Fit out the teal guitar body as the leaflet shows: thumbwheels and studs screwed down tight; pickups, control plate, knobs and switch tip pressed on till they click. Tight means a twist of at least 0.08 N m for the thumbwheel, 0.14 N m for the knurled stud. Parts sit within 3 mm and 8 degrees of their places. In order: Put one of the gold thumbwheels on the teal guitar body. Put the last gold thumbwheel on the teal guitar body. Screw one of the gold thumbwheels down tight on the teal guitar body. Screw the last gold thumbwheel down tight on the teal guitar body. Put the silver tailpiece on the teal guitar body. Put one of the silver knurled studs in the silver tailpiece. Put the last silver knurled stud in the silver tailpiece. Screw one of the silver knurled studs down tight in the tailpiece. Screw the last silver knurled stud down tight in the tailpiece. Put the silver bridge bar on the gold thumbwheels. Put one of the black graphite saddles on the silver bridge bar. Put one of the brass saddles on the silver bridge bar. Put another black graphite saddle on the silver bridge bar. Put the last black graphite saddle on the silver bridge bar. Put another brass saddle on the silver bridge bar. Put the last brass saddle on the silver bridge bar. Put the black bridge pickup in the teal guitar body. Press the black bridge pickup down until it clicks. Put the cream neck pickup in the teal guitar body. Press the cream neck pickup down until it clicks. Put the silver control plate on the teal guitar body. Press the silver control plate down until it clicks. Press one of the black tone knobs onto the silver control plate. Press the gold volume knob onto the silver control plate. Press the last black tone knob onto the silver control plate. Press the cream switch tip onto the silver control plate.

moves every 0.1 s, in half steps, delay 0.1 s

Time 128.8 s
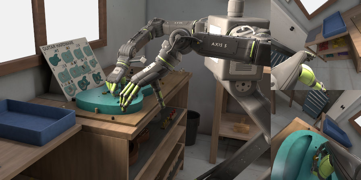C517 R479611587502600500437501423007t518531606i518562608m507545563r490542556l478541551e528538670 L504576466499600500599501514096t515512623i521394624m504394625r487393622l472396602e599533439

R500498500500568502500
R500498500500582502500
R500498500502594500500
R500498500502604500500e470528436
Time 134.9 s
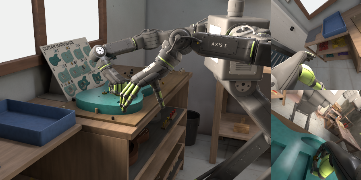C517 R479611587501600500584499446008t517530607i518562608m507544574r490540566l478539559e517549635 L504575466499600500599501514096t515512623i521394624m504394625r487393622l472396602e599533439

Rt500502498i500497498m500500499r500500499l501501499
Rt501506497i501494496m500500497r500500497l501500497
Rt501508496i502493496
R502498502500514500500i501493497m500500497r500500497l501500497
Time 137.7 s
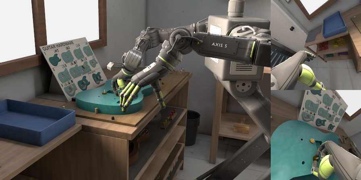C517 R480611587500600499467501594008t516531607i518562608m507545563r490543556l478541551e516546632 L504575466499600500599501514096t515512623i521394624m504394625r487393622l472396602e599533439

R502500502500596498500e497474429
R502498502500572498500
R502498502500542498500
hold
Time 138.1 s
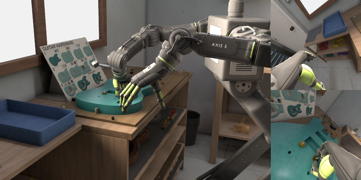C517 R480611587500600500520500598008t516531607i518562608m507545563r490543556l478541551e516544622 L504575466499600500599501514096t515512623i521394624m504394625r487393622l472396602e598533439

hold
R502500502500498498500t502506497i501493497
R502500502500488498500t501502499i501497499
R499500504500456498500t500499500i500501500e498482518
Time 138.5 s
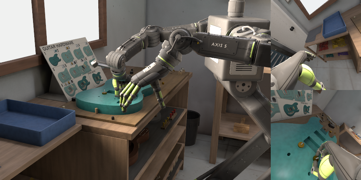C517 R480611587500600500518500598008t517531607i518562608m507545563r490543556l478541551e516543622 L504575466499600500599501514096t515512623i521394624m504394625r487393622l472396602e598533439

R499500504500422498500t499497500i499503500
R499498504500398498500t499495502i499504500e497462552
R499498504500386498500t499496501
R501498504500384500500t500498500e506460577
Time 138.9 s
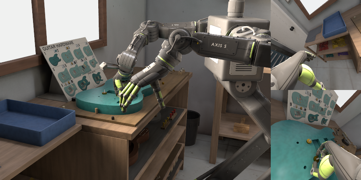C517 R479611587501600500450501587014t516527608i517566608m507545563r490543556l478541551e515536633 L504575466499600500599501514096t515512623i521394624m504394625r487393622l472396602e599533439

R502498502500384500500t500499499
R500498500500384500500e517470585
R500498500500384500500
R500498502500392500500e528474582
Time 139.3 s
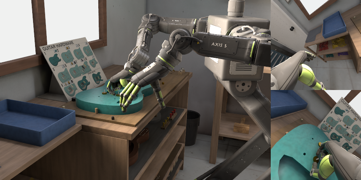C517 R479611587501600500402501518015t516526607i517566608m507545563r490543556l478541551e519529651 L504575466499600500599501514096t515512623i521394624m504394625r487393622l472396602e599533439

R500498502500406500500t500501500i500501500m500500501
R500496500498442500500
hold
Rm500499504r500500503l500498502
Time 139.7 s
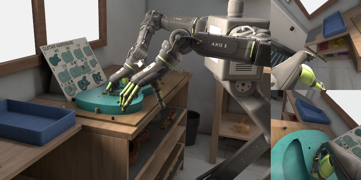C517 R479611587501600500404501472014t516526607i517567608m507545563r490543556l478541551e523527660 L504575466499600500599501514096t515512623i521394624m504394625r487393622l472396602e599533439

Rm500499505r500500504l501497503
Rm500499505
Rt501500500r500500502l501500502
Ri501495500m499500506r500497507l500500506
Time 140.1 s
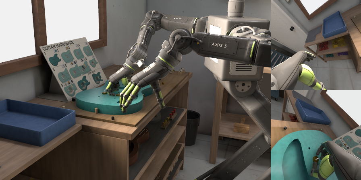C517 R479611587501600499404501473014t516526607i517567608m507544569r490543560l479539554e523527660 L504575466499600500599501514096t515512623i521394624m504394625r487393622l472396602e599533439

hold
Ri500495500r500498505
Ri500495500
Ri500495500
Ri501495500
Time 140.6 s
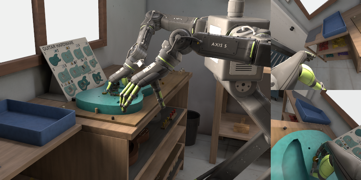C517 R479611587501600499404501473010t517526607i518560609m506543574r490540566l479539559e523527660 L504575466499600500599501514096t515512623i521394624m504394625r487393622l472396602e599533439

Rt500503499i500498499
Rt501506498i501496497m500500498r500500498l500501498
Rt501509496i501493495m500500497r500500497l501500497
Rt501509496l501501497
R500500502500508500500i502491495m500500497r500500497l501501497
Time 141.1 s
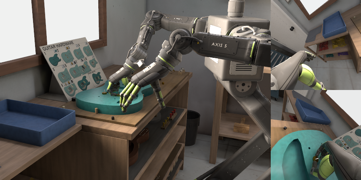C517 R480611587501600499404501473008t518529607i518561608m506543571r490540564l479539557e523527660 L504575466499600500599501514096t515512623i521394624m504394625r487393622l472396602e599533439

R500500502500526500500t500507497m500500497r500500497
R500500502500556500500m500500497l500500498e483508459
R500500502500588500500m501500497r500500497l500500498
R502500502500610500500e472524418
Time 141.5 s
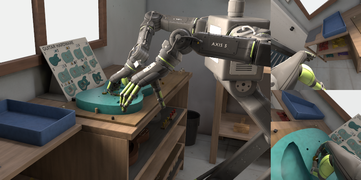C517 R480611587502600499401502512008t517529607i519561608m506544568r490540561l479540554e520529653 L504575466499600500599501514096t515512623i521394624m504394625r487393622l472396602e599533439

R502500502502618500500m500500497r500501497l500501498
R502500502502618500500e482534409
R502500502500618500500m500500497r500501498l500501498
R502500502500618500500e493536414
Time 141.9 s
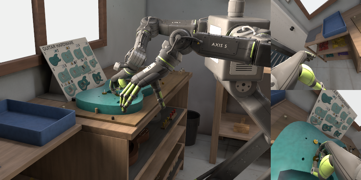C517 R480611587501600499445502583008t516530607i519561609m506544565r490541558l479541552e516536635 L504576465499600500599501514096t515512623i521394624m504394625r487393622l472396602e599533439

R502500500502618500500
R504500501502602500500t502506496m500502499r499501499l500501499
R504500501500572500500e502522456
R504500503500542500500
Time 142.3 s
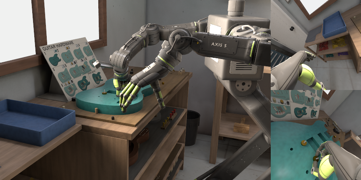C517 R480611587501600500514500599009t516530607i519562609m507545563r490542557l478542551e516542623 L504576466499600500599501514096t515512623i521394624m504394625r487393622l472396602e599533439

R502500502500518500500r500501499
hold
hold
hold
R502500502500498500500t501503499i501495498
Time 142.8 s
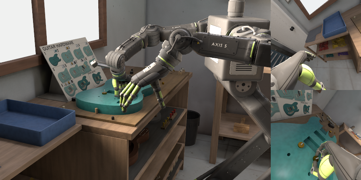C517 R480611587501600500521500598009t517530607i519562609m507545563r490543556l478542551e516543621 L504575466499600500599501514096t515512623i521394624m504394625r487393622l472396602e599533439

R502500502500490500500t500500501i500499500
R502500502500464500500t500498500i500502500e498484514
R499500504500434500500t499495501i499504500
R499500504500408500500t499495501i499504500
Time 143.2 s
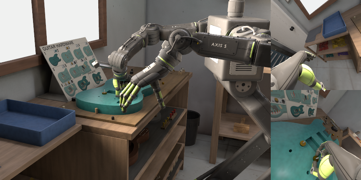C517 R480611587501600500495500600012t517528607i519563608m507545563r490543556l478542551e515540625 L504576466499600500599500514096t515512623i521394624m504394625r487393622l472396602e599533439

R499498504500392502500e502458563
R499498504500384500500t500498499i500502500
R499500504500384500500e510464580
R500500502500384500500
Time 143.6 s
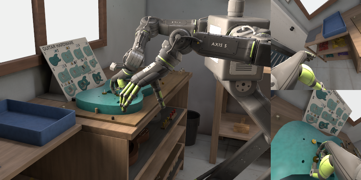C517 R479611588501600500422501563016t517524607i518566608m507546563r490543556l478542551e516532640 L504575466499600500599501514096t515512623i521394624m504394625r487393622l472396602e599533439

R500498500498384500500t500501500e521470583
R500498500498384500500t500502500
R500498500500386500500e529478574
R500498500500396500500i500501501
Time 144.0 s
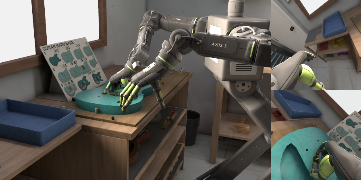C517 R479611587502600500402502481015t517526607i518566608m507546563r490543556l478542551e522526658 L504575466499600500599501514096t515512623i521394624m504394625r487393622l472396602e599533439

R500500500498404500500e518468531
R498498502498420500500
R498498502498446500500
R500498500498464500500
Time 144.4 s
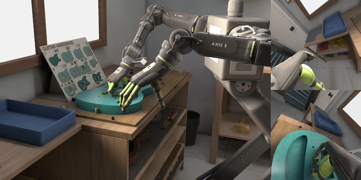C517 R479611587502600500428501430015t517526607i518567608m507546563r490543556l478542551e524518660 L504575466499600500599501514096t515512623i521394624m504394625r487393622l472396602e599533439

R500498500500468500500e498482484
R500498502500470500500
R502500502500474500500
R502502502e503534525
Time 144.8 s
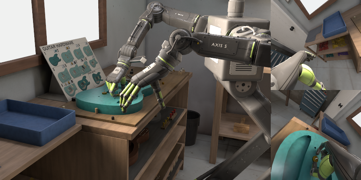C517 R479611587501600500445501417015t517526607i518567609m507546563r490543556l478542551e524518660 L504575466499600500599501514096t515512623i521394624m504394625r487393622l472396602e599533439

hold
R502502502
R502502502500500500500i500500501
hold
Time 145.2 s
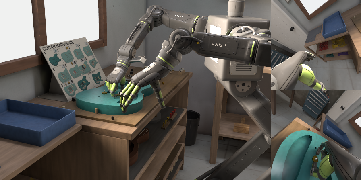C517 R479611587501600500446500416015t517526607i518567608m507546563r490543556l478542551e524521662 L504575466499600500599501514096t515512623i521394624m504394625r487393622l472396602e599533439

hold
Rt501505500i500494500m500498512r500498510l501497509
hold
Rt500502500
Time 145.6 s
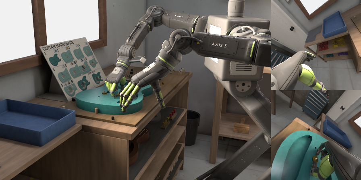C517 R479611587501600499446500416010t517528607i518562608m507543571r490540563l479539557e524521662 L504575466499600500599501514096t515512623i521394624m504394625r487393622l472396602e599533439

Rt500499499i500495500
Rt500501499i500498499
Rt501509496i501492495m500500498r500500498l500500498
Rt502516493i503487492m500500497r500500497
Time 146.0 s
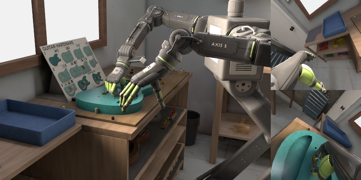C517 R479611587501600499446500416008t517529606i518560607m507543574r490541566l479539559e524521662 L504575466499600500599501514096t515512623i521394624m504394625r487393622l472396602e599533439

Rt502518492i503485491l501500497
R502500500500506500500t502518491i503483490m500500497r500500497l501501497
R506500501500518500500i500482490m500500497r500500497e499486492
R506502501500532500500m500500497l501501498e500500500
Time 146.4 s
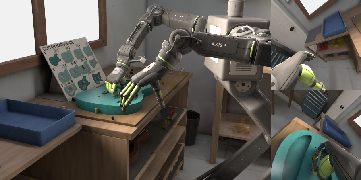C517 R479611587501600499441500419007t518530607i519561608m507544570r490541562l479540555e524520661 L504575466499600500599501514096t515512623i521394624m504394625r487393622l472396602e599533439

R504502501500542500500i503482489m500500497r500500497l500500498e500528512
R504502501500548500500
R504502503500556500500m500500497r500501497l500500498
R502502502500564500500
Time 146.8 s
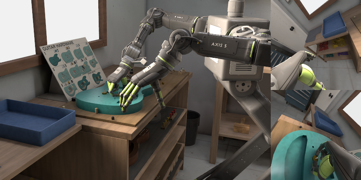C517 R479611587502600500417501444007t517531607i519561608m507544567r490541559l479540553e525526664 L504575466499600500599501514096t515512623i521394624m504394625r487393622l472396602e599533439

R502502500500566500500m500500497r500501498l500501498
R502502500500566502500
R502502500500566502500e481512459
R502502500500566500500m500501498r500501499l500501499
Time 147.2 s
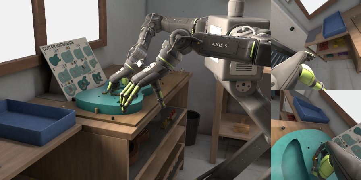C517 R480611588501600499401501489007t517530607i519561608m507544564r490542557l478541551e522530659 L504575466499600500599501514096t515512623i521394624m504394625r487393622l472396602e599533439

R502502500500556500500
R500500500500542500500
R500500500500524500500
hold
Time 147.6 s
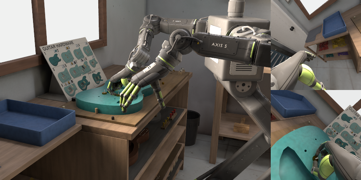C517 R480611588502600499402502520007t516531607i519561608m507545563r490542556l478542551e520532653 L504575466499600500599501514096t515512623i521394624m504394625r487393622l472396602e599533439

hold
R500502500500524500500
R502502500500544500500
R502502500500552500500e488508454
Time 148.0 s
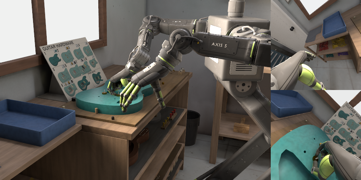C517 R480611588501600499406502535007t516531607i519561608m507545562r490542556l478542551e518534649 L504575466499600500599501514096t515512623i521394624m504394625r487393622l472396602e599533439

R502502500500550500500
R502502500500532500500
R502502502500514500500
Rt508517490r499501499
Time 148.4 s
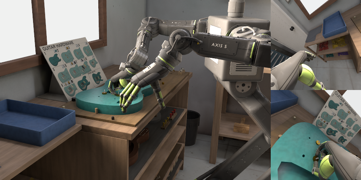C517 R480611587501600499417502555007t513531607i519562609m507545562r490542556l478542551e517535644 L504575465499600500599501514096t515512623i521394624m504394625r487393622l472396602e598534439

hold
Rt506513494i501485492
R500500502t502505498i500495498r501500500
R500498500t500499500i501501500r501499501
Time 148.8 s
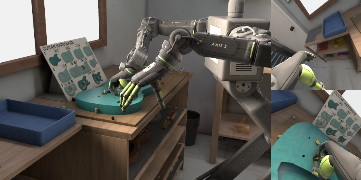C517 R480611588502600499417502556008t514530607i518561609m507545562r490543556l478542551e517535644 L504575466499600500599501514096t515512623i521394624m504394625r487393622l472396602e598534439

Rt499496501i500503500
Rt499495500i500504500
Ri500504500
R502498502
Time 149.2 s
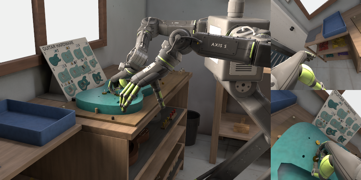C517 R480611587502600499417502556014t513526607i518565608m507545562r491542556l478542551e517535644 L504575466499600500599501514096t515512623i521394624m504394625r487393622l472396602e599534439

R502496502t500501499i501502500
R502484502
R502466502t501502500i500501500m500500502r500500501l500499501
R502446502t503501500i499500500m500499506r500499504
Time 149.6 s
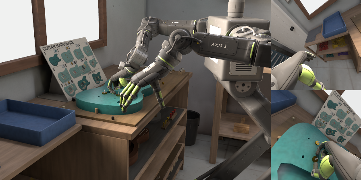C517 R480608587501600499417502556014t513527607i519567608m507545563r491542557l478541551e517533644 L504575466499600500599501514096t515512623i521394624m504394625r487393622l472396602e599534439

R502436502l500499504
R504442503t503500500i499500500m500500506r499499507l500499503
R504456503m500500506l501499506e502472498
R502474500r500499505
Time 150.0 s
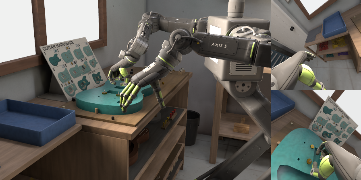C517 R480597588501600499417501556013t516527607i518567608m507544570r490541563l478540555e518527646 L504575466499600500599501514096t515512623i521394624m504394625r487393622l472396602e599533439

Rm500500504r500500502l501499504
Rr500500501l500500502
hold
Ri499500500l500500501
Rt501498504i499504506m499500504
Rt501488513i500516515m498504522
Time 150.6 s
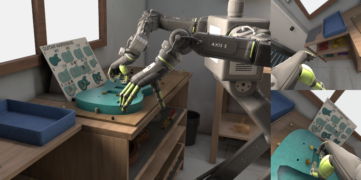C517 R480596587501600499417502556013t517527607i518567608m507544574r490540566l478539559e518526646 L504575466499600500599501514096t515512623i521394624m504394625r487393622l472396602e599533439

Rt501476517i501530516m498526543
Rt501467512i503532509m500552545
Rt498473504i503521501m501553529
Ri504506500m501539509
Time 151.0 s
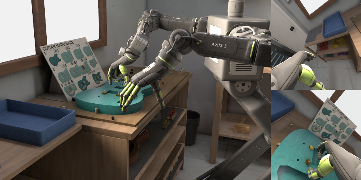C517 R480596587501600499417502556075t518499625i519600625m505577623r490540566l479539560e518526646 L504575466499600500599501514096t515512623i521394624m504394625r487393622l472396602e599533439

Rt497493499i504503499m501519500
Rt499497499
hold
hold
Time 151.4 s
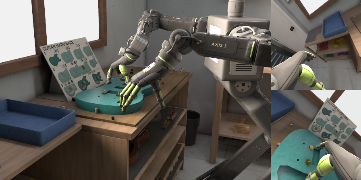C517 R480596587501600499417502556096t515488623i523602625m506606625r490540566l479539560e518526646 L504575466499600500599501514096t515512623i521394624m504394625r487393622l472396602e599533439

R501488522500492500500t500509502i501497500m500494500
R502482549500480500500t499515502i501491500m500488500
R501482585500466502500m500488500
R503488613500454502500t500509500m500488500e561486631
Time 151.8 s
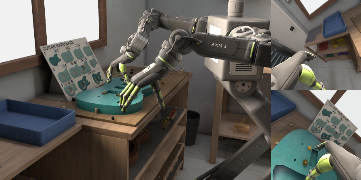C517 R480593594501600499412501548084t515497624i524594627m506598625r490540566l479539560e522524658 L504576465499600500599501514096t515512623i521394624m504394625r487393622l472396602e599533439

R503492631500448500500i500494499m500488500
R504498636500444498500t500502498i500490499m500488500
R504500638500442500500t500509500i500489500m500488500
R504498638500444500500t500512500i500489500m500488500e627516607
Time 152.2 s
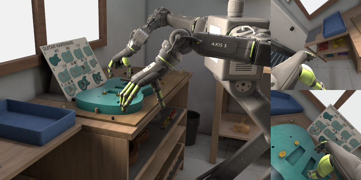C517 R480592622501600500400501510064t515505624i524585625m506583625r490540566l479539560e545526688 L504575466499600500599501514096t515512623i521394624m504394625r487393622l472396602e599533439

R503498628500448500500t500511500i500488500m500488500e613508577
R503498613500452500500t500510500i500489500m500495500e588506550
R502498605500456500500t500509500i500494500m500496500
R501498603500458500500t500501500i500499500
